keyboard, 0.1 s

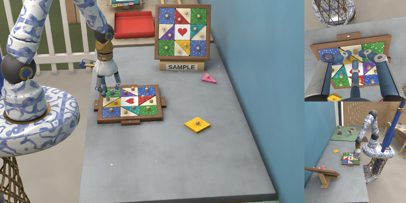R -201 931 1563, -3 100 2, 56 0 83, 21, tips 0 -19 146, 16 9 146, -16 10 146. Base. Camera 991, -1 53 85, 100 2 0

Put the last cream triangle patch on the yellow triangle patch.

> a3 r20 s3
